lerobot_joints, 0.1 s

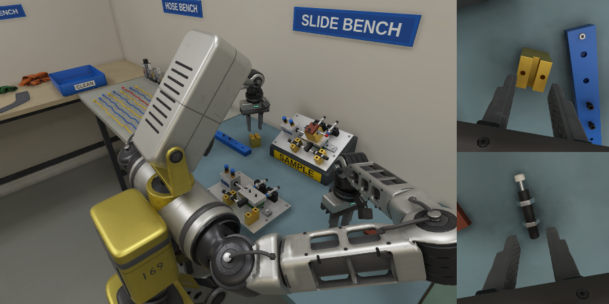R joints 120 48 -122 112 -74 75 163, 409 -208 36, 0 0 -100, -96 28 0, 31. L joints 112 35 -119 59 -67 87 82, 568 304 88, 0 1 -100, -90 44 0, 36. Torso joints 323. Base. Camera -136 -461 659, 49 67 -55, 78 -62 -6
{"right_j1.pos": 120.2, "right_j2.pos": 47.5, "right_j3.pos": -122.2, "right_j4.pos": 111.9, "right_j5.pos": -74.3, "right_j6.pos": 75.0, "right_j7.pos": 163.1, "right_grip.pos": 28, "left_j1.pos": 112.3, "left_j2.pos": 34.7, "left_j3.pos": -118.6, "left_j4.pos": 58.6, "left_j5.pos": -66.8, "left_j6.pos": 87.1, "left_j7.pos": 82.5, "left_grip.pos": 33, "t1.pos": 323.1, "forward.pos": 0.0, "left.pos": 0.0, "turn_left.pos": 0.0}

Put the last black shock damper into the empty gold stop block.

{"right_j1.pos": 118.3, "right_j2.pos": 47.4, "right_j3.pos": -123.0, "right_j4.pos": 112.4, "right_j5.pos": -76.3, "right_j6.pos": 73.0, "right_j7.pos": 163.9, "right_grip.pos": 28, "left_j1.pos": 112.2, "left_j2.pos": 34.8, "left_j3.pos": -118.6, "left_j4.pos": 58.9, "left_j5.pos": -66.9, "left_j6.pos": 87.0, "left_j7.pos": 82.7, "left_grip.pos": 52, "t1.pos": 323.1, "forward.pos": 0.0, "left.pos": 0.0, "turn_left.pos": 0.0}
